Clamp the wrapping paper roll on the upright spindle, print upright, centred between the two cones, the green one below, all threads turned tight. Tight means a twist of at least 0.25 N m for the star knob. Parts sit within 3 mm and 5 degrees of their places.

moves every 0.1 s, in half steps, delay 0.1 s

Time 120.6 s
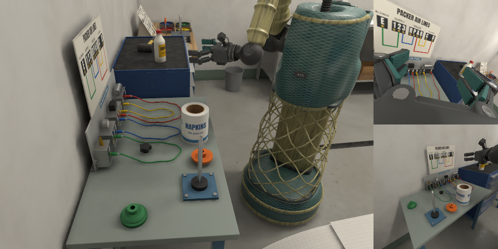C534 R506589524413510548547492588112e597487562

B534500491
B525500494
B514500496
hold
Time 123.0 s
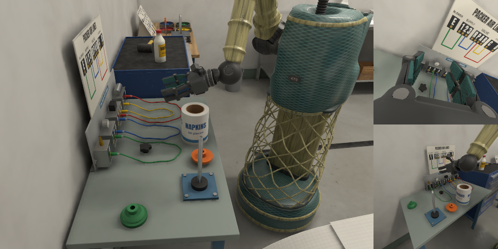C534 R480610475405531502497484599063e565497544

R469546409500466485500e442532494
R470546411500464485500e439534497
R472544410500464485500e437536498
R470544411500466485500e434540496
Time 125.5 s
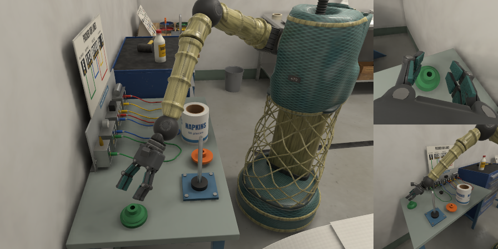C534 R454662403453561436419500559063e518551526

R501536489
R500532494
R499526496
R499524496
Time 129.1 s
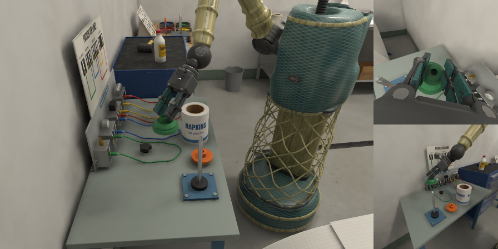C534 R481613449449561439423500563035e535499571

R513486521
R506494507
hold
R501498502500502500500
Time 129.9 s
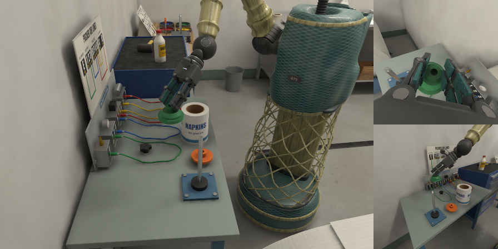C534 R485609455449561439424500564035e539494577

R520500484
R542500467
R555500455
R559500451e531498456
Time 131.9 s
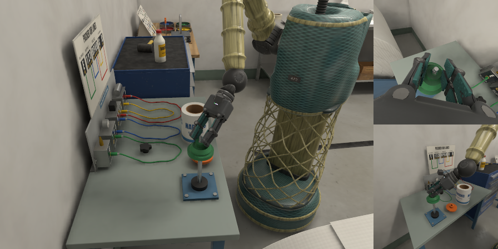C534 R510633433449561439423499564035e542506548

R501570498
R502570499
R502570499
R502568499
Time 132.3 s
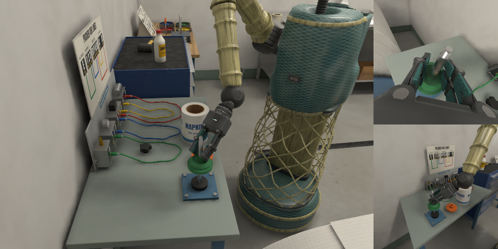C534 R510649433449561439423500564035e533517542

R502566499
R501562498
R501546498
R504530499
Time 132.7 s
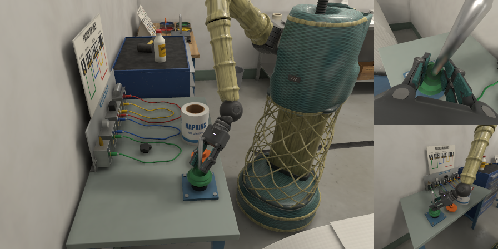C534 R510663433449561439423500564035e527528536

R504522499
R502518499
R502510499e488514501
R502504499e490508503
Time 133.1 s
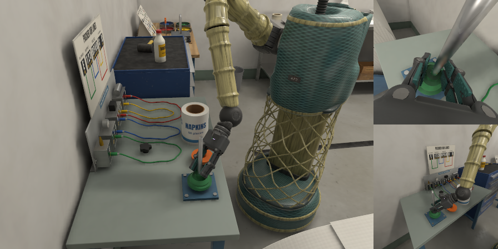C534 R510667433449561439423499564035e525532533

hold
hold
hold
R500500500500500500500
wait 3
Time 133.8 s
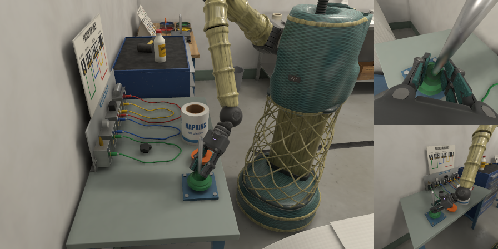C534 R510667433449561439423499564035e525532534

R500500500500500500521
hold
hold
hold
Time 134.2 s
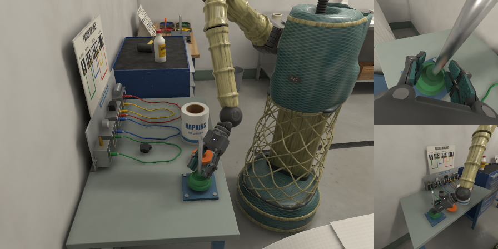C534 R510667433449561439423499564055e524533534

R508496506
R524486524499500498500
R540474544
R552462564
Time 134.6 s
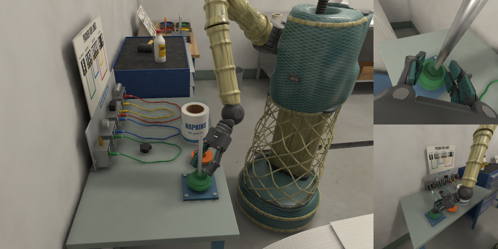C534 R514666437449561439423500564056e525531535

R552458572499506496494
R537456575499520488500e506452550
R518460576496532480500e498456557
R501462575494540473500
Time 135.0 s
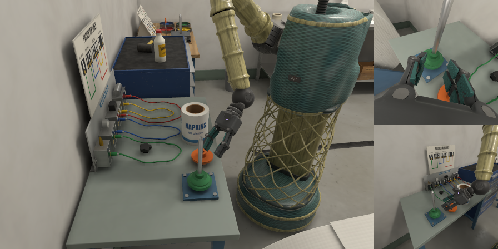C534 R523656453447563443430506571050e527520544

R493464575493546469500
R491464576492550467500
R493462575492550467500
R492462573492548467500e484472586
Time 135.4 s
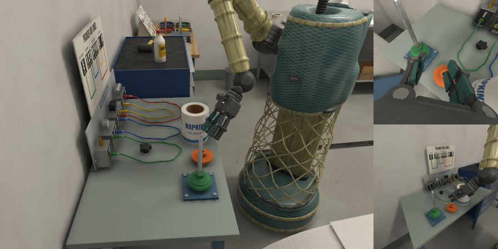C534 R522648469446573458461523589050e524512559

R491462576494550466500e481478591
R491464576494550466500e480482594
R493464575492550467500e479488598
R493464575492550467500e479494604
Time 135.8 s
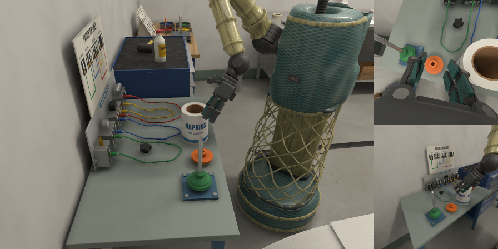C534 R521640486453584472503533594050e520507580

R493462575492550467500e478500609
R492462573492548467500e477508613
R492462573492548467500e478516615
R493464575494550466500e481522618
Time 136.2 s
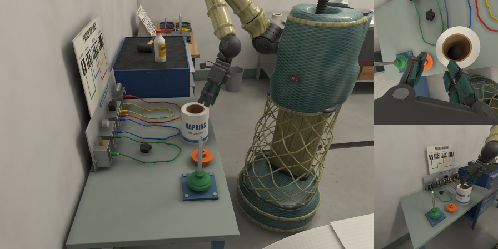C534 R519632502466592481544533583050e515507604

R492472573497548468500e480530608
R494494564501544466500e473540587
R493522548507536467500
R493554525514522471500
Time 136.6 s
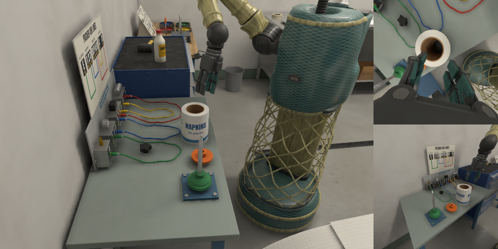C534 R518629517485598487576520562050e510514627

R496566507517510478500
R498556499514504485500e472526460
R500534500510502491500e479520473
R501516502
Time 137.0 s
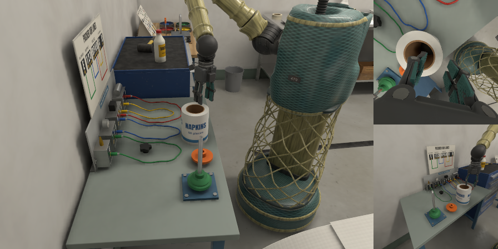C534 R517641519499600499582501557050e503521623

R500504500
hold
hold
hold
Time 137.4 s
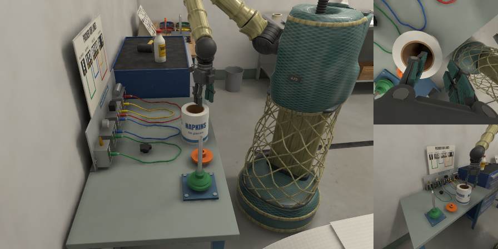C534 R517642519500600500582500557050e502522621

R501518498
R501538496
R501546496
R501544498e487516477
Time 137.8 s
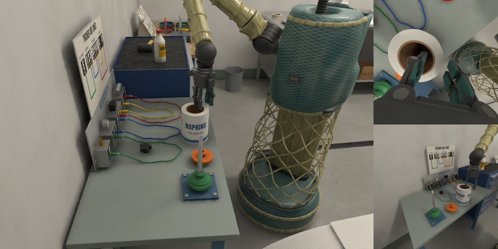C534 R517647519500600500582500557050e501523618

R502542499
R501536502
R500522500
hold
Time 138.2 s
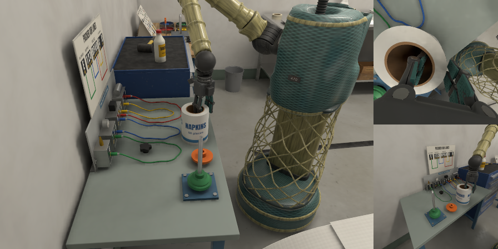C534 R517656519500600500582500557050e499526613

hold
R502498499500498500460
R502500499500498500460
R500500500500500500460
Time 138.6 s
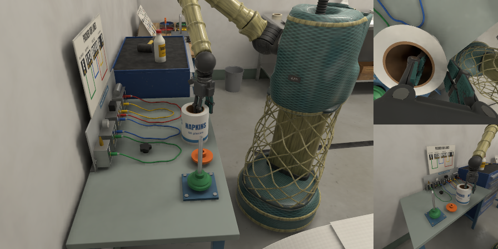C534 R517656519500600500582500558046e499526613

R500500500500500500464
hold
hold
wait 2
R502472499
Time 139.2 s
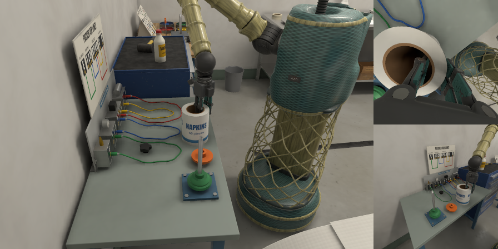C534 R517656519500600500582500558032e499526613

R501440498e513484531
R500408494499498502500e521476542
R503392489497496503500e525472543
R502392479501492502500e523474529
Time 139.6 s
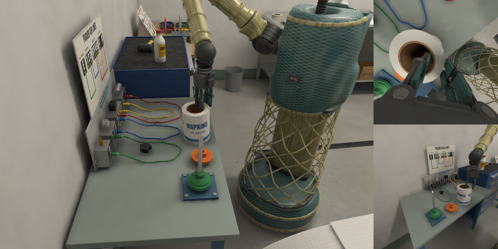C534 R517643518500600500581500559035e501523618

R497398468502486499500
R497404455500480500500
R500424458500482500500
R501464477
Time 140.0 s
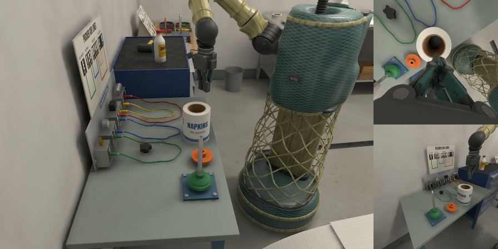C534 R517621511500600499574501568000e506518622

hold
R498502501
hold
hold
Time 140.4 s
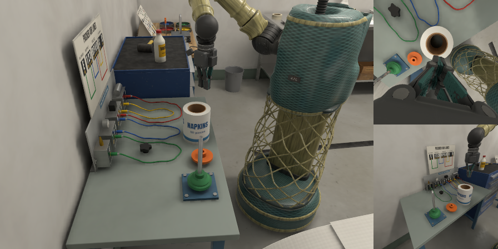C534 R517619509500600500572500569000e507517620

R503516510500496500540
R500536523500490500540
R498554534500486500540
R497564540500484500529e478532523
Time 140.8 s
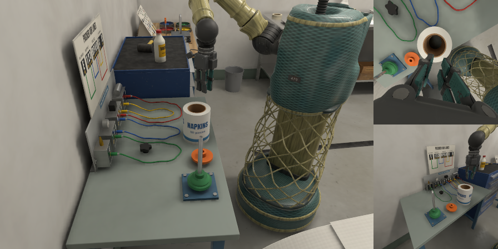C534 R517624512500600500569500573034e505518622

R502566541500484500500e476536526
R502560541500484500500e480532523
R501546531501486502500e486522517
R500532521501492502500
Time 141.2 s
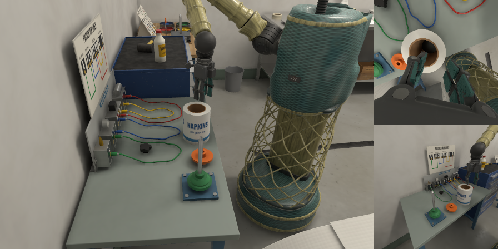C534 R517638521500600500559500580050e501525627

R501516510502496499500
R501504504
hold
hold
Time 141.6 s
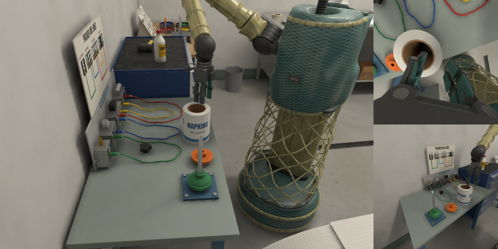C534 R517641523500600500557500582050e499528628

hold
R500520500
R500542500
R500550500
R499548498e486516479
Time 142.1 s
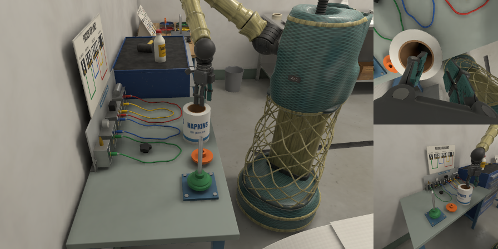C534 R517644524500600500557500582050e498528626

R502544499e484518482
R500538500
R500524500
hold
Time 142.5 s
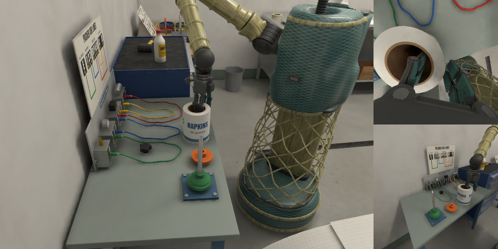C534 R516656523500600501557500582050e496532621

hold
R502498499498500501460
R502500499500500500460
R500500500500500500460
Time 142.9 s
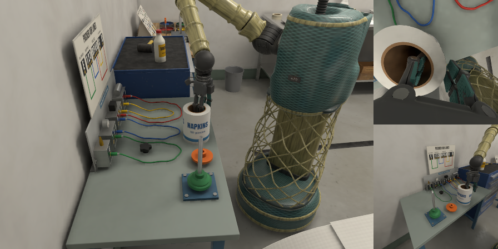C534 R517657523500600500557500582050e495532621

R500498500500500500463
hold
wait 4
R502488499
R502476499
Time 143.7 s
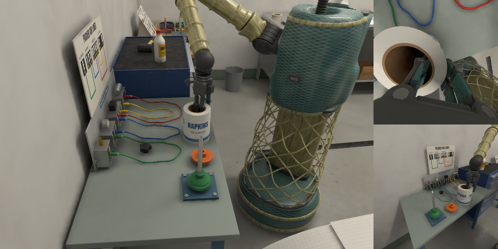C534 R516657523500600500557500582032e495532621

R501466498
R501464498
R502460499
R500464500e506496521
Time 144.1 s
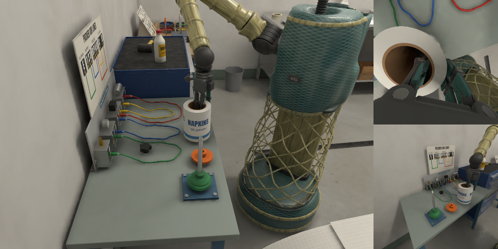C534 R517652523501600501557498582032e497530623

R502476499
hold
hold
hold
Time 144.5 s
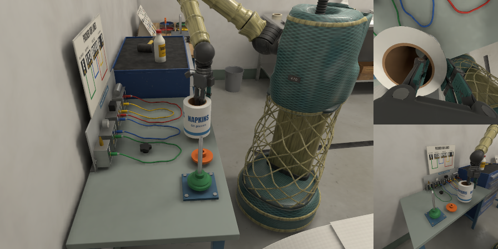C534 R517648524501600501557499582032e497529625

R500494500497500503500
hold
R502488499
R502476499
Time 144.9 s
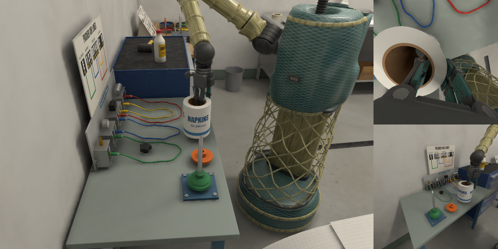C534 R516648524500600501557499582032e497529625

R501464498497500503500
R501454498497498503500
R503442495
R502432493496498501500e514492521
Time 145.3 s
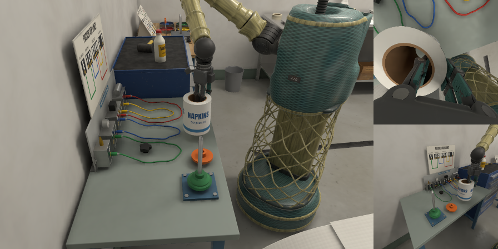C534 R516643523500600500557500582032e499527628

R500424487497494503500e513492517
R501420481497490503500e515486508
R499420469496488501500e518480497
R499424461496486501500e516480485
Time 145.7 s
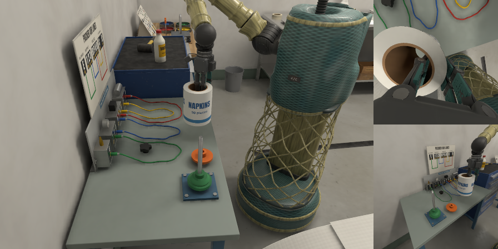C534 R516627521500600500553500585032e502524631

R498430451497482503500e512482469
R496434445497478503500
R495440441499476502500
R496442438497476503500
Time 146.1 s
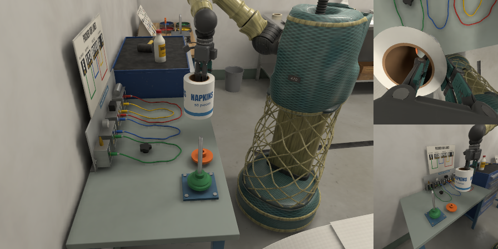C534 R515613511500600500540500592032e504520625

R496444437497476503500
R496442437496476501500
R496444437496476501500e500498450
R496444437497476503500e502498449
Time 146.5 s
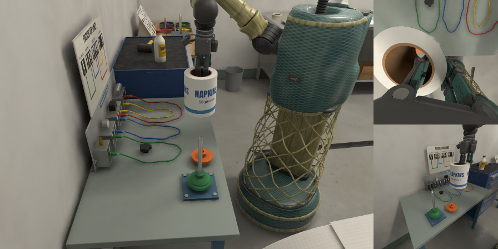C534 R514603499500600501524499597032e506517613

R496446437496476501500e506496448
R495448435496478501500
R494456431496480501500
R494468424496482501500
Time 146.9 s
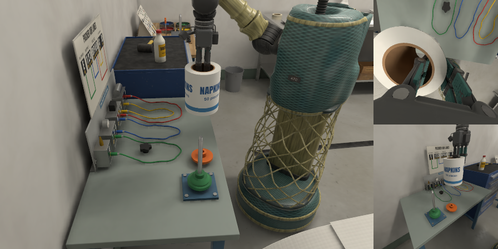C534 R513590483500600501504499600032e507516601

R494482423496486501500
R495494420496490501500
R495502420496494501500
R496510422e505520424
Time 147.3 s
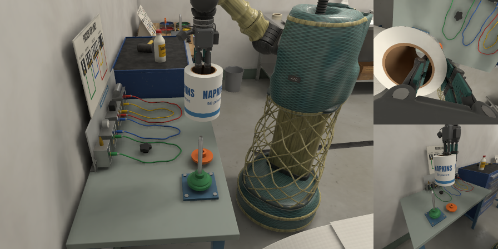C534 R511587465500600500492500600032e509517585

R496514428496498501500e502524430
R495516441e506518442
R495510456
R499504469
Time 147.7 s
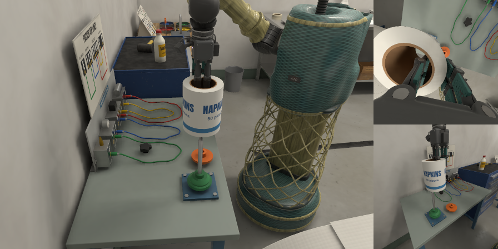C534 R509591449499600501490499600032e511521569

R501500481
R500496492
R499494498
hold
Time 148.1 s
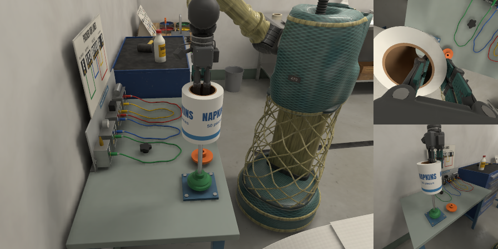C534 R509593444499600500490500600032e512522564

hold
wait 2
R502492501498500499500
R503490503
hold
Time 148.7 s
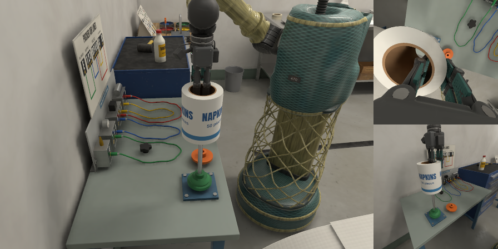C534 R509593444500600500490500600032e512522564

R502492501
hold
hold
R502518499496500499500
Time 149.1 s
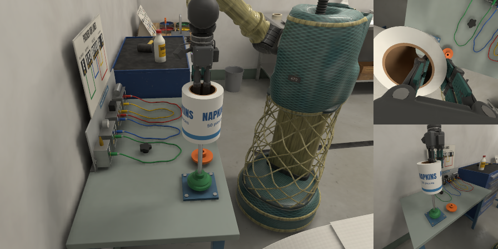C534 R509593445500600500490500600032e512522564

R502546499493500498500
R500570500
R498580501e479530492
R502588501e480534487
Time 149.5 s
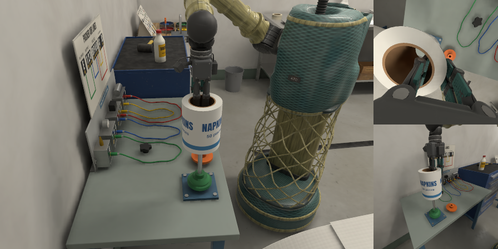C534 R509603444501600498491502600032e510525564

R502586501e481532487
R502578501e483530486
R501566502e484528488
R502556501e488522489
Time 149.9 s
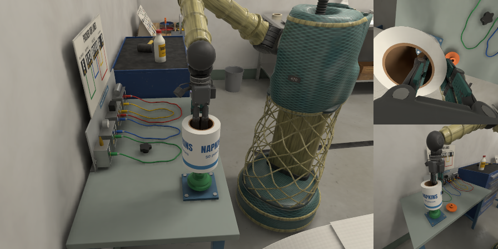C534 R509625444501600499491501600032e506532561

R502546501e491520490
R502542501e491520490
R501540502e492518488
R500532500e493514492
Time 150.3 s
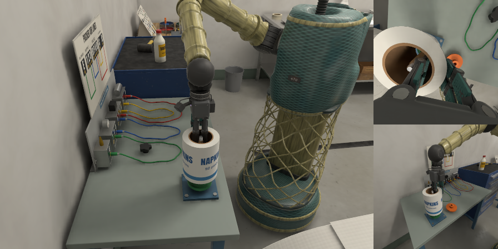C534 R509637444501600499491501600032e504537558

R502526501e494514493
R502518501e494512495
R502512501e494510495
R501512502
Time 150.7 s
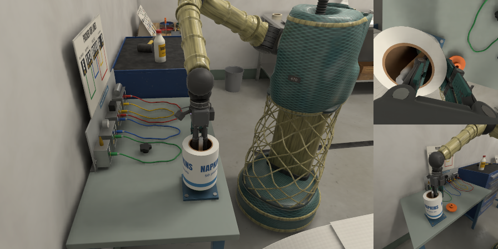C534 R509644444501600499491501600032e503540556

R501512502
R501506502
hold
hold
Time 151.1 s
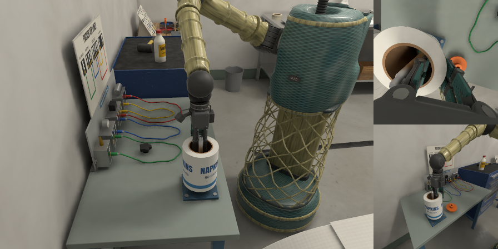C534 R509646445500600498491502600033e502541556

hold
hold
R501508502502500499510
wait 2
R501494502
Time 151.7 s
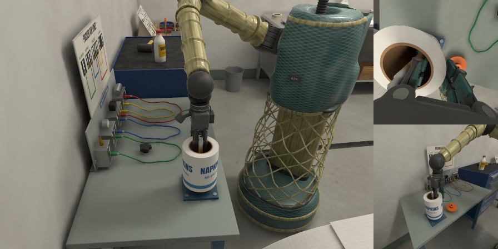C534 R509647445501600499491501600043e502542555

R501470502
R502446499
R502420499e509470518
R502404501501498502500e511464524
